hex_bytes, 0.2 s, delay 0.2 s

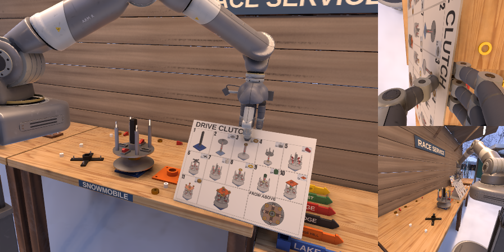R 216 247 821, 0 100 -1, 38 1 93, 0, tips 0 -15 175, 30 9 178, 0 7 178, -30 6 178. Base. Camera 496, 1 27 96, 100 -5 0

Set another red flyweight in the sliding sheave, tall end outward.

800800800800800800EEC8007CE80D80082D80480082E80480082E804800800800
